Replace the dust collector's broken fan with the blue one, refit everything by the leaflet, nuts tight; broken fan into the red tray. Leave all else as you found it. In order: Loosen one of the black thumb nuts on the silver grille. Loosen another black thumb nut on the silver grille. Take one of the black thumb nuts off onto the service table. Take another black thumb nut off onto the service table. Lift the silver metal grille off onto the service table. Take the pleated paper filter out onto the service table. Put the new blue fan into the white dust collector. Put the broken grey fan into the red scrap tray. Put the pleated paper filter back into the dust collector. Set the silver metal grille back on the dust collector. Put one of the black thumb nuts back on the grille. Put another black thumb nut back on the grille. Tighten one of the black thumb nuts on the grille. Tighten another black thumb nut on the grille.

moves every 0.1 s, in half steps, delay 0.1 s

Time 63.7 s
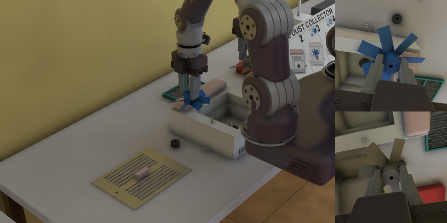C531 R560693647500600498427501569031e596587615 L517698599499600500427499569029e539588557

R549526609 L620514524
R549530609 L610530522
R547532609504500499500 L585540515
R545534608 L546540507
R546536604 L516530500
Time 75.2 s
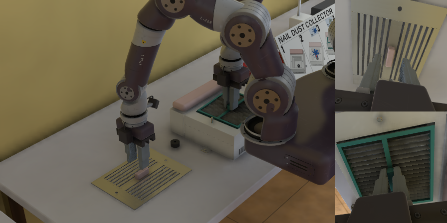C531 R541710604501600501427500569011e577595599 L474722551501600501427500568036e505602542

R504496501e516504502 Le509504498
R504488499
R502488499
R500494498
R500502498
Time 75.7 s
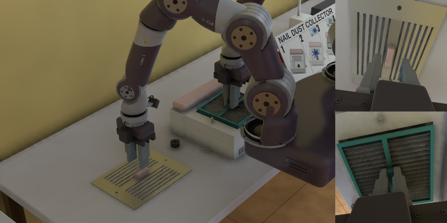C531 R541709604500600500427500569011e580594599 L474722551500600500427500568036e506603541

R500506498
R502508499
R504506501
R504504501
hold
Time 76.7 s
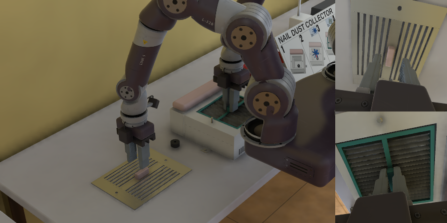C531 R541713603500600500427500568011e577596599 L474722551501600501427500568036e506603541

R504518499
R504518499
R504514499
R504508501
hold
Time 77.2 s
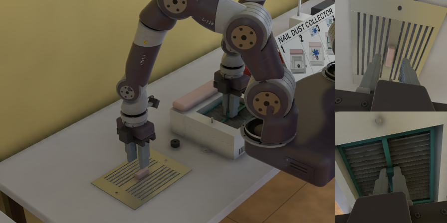C531 R540717603499600499427500568011e574599600 L474722551501600501427500568036e506603541

hold
R504506501502500499523 L502514500
L504530501500500502500
R504504501503500497500 L502536500
R502494500 L502534500
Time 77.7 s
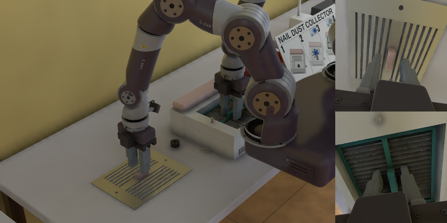C531 R541718603500600499427500568034e574600600 L474728551500600500427500568036e503607542

R502476499 L504526499
R504454499500500500510 L504518499
R505426503
R505408512 L502500500500500500464
R516414535
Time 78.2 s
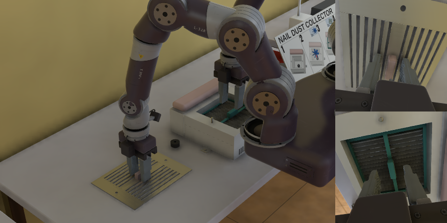C531 R541705604500600500427500568044e580594599 L475732551500600500427500568036e500610543

R527436565
R537468590
R543498606 L502494500
R546522611502500499500 L502472500
R547536609 L505444503
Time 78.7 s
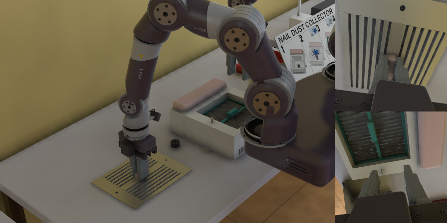C531 R549696625500600499427501568044e593587605 L475732551501600500427500568013e500610543

R546548602 L525418517
R546558596 L545406534
R541570589 L566412550
R536576579 L583428562
R526570554 L591444571
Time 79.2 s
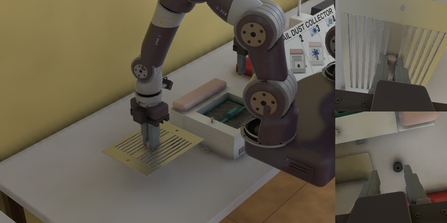C531 R561713653500600498427501568044e587598627 L488708562499600500426499568013e522592544

R515558529 L597454572
R507532512 L599462573
R503510503504500501500 L599470574
L603476575
L602480577
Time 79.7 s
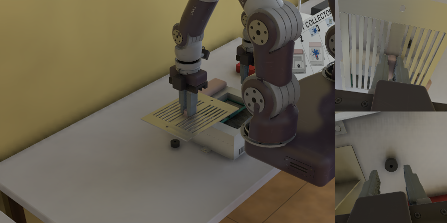C531 R563722657500600500427500568044e585603632 L511700580499600499426500568013e537587547

L602488577
L600498577
L591512566
L574524552503500497500
L542534529
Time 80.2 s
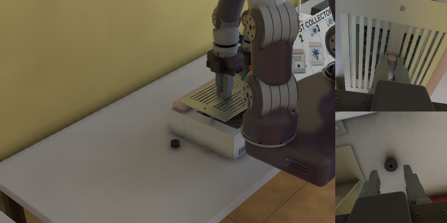C531 R563722657500600500427500568044e585604632 L536700600499600499427500568013e547588556

L515534508
L502520499
hold
hold
L500498498
hold
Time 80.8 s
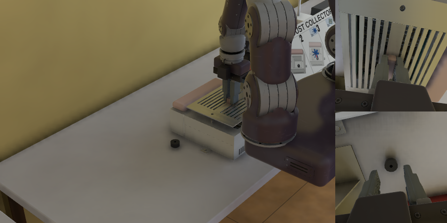C531 R563722657500600500427500568044e585603632 L540706602500600500427500568013e548592563

hold
hold
R499496496 L499498496
hold
hold
hold
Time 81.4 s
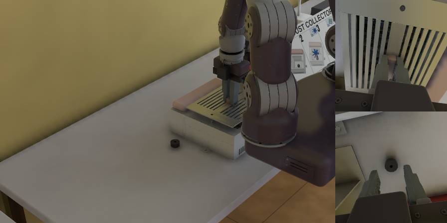C531 R563721657500600500427500568044e585603632 L540706602500600500426500568013e547592563

L504498501
L505500503
L504506501
L500512498
L500514498
L500512498
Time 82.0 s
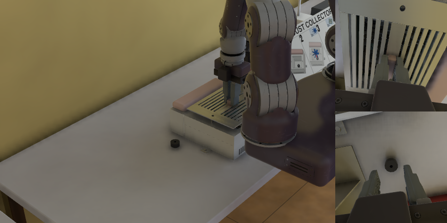C531 R563721657500600500427500568044e585603632 L540708603500600500427500568013e547593564

L500514498
hold
hold
L498510500
L496506501
L496504499
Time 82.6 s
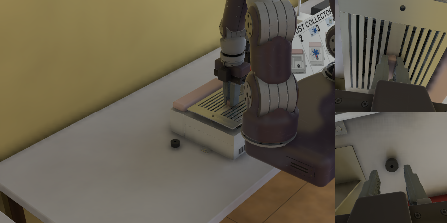C531 R563721656500600500427500568044e585603632 L540708603500600500427500568013e547593564

L497504495
L500504492
L504504491
L506504493
L507504498
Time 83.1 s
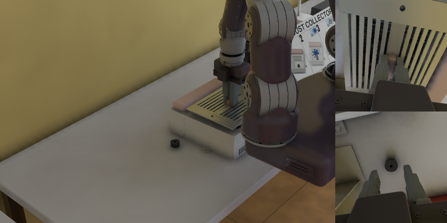C531 R563721657500600500427500568044e585603632 L540708603499600500427499568013e547593564

L506504501
L503504503
L499504504
L496504501
L495504497
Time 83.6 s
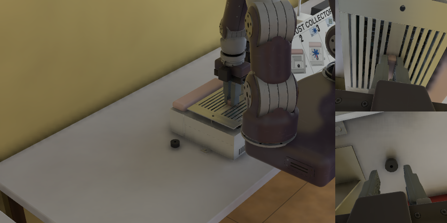C531 R563721656500600500427500568044e585603632 L540708603500600500427500568013e547593565

L496506493
L498508493
L501512494
hold
hold
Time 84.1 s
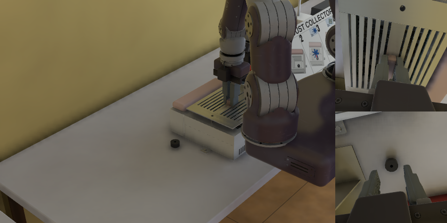C531 R563721656500600500427500568044e585603632 L540708603500600500426499568013e547593565

hold
L499510498
L496506499
L495504497
L493504494
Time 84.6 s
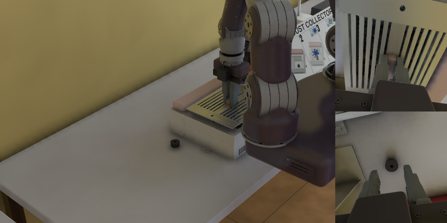C531 R563721656500600500427500568044e585603632 L540708603500600500426500568013e547593565

L497504489
L501504488
L507504489
L509504490
L510502494
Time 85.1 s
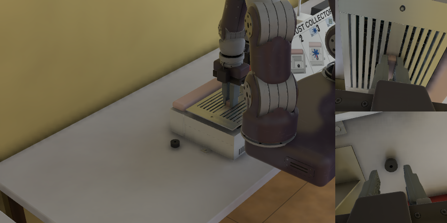C531 R563721657500600500427500568044e585603632 L540709602500600500426500568013e547593564

L511498499
L511498499
L512498503
L509498504
L508498508
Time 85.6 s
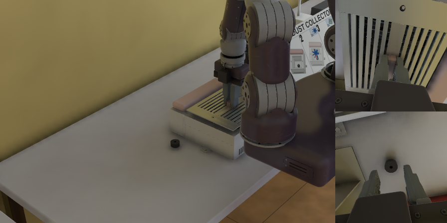C531 R562721656500600500427500568044e585603632 L540709602499600500426499568013e548593564

L504498509
L501498511
L498498510
L496496507
L496496501
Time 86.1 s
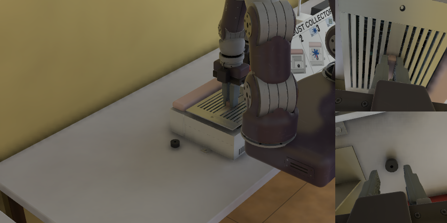C531 R563721656500600500427500568044e585603632 L540709603500600498426501568013e547594566

L496496499
L500500500
L504504499
L504504499
hold
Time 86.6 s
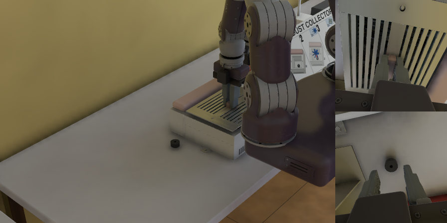C531 R563721657500600500427500568044e585603632 L540710602500600500427500568013e547594566

hold
L502504499
L502510499
L500512500
L500508500
L500504498
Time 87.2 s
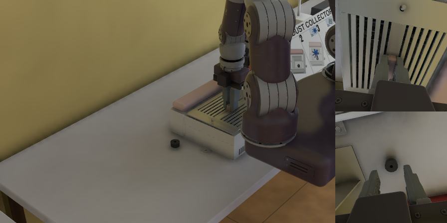C531 R563721657500600500427500568044e585603632 L540712602500600500427500568013e547595567

hold
hold
L500504498500500500523
hold
L500500498
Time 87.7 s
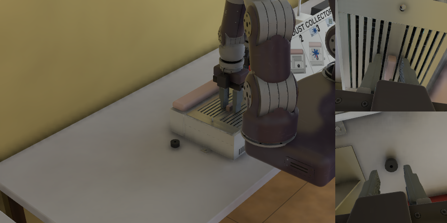C531 R563721657500600500427500568044e585603632 L540713603500600500427500568036e546596568

hold
L501486496
L500468498
L482458491500500500508
L450460479500500500500
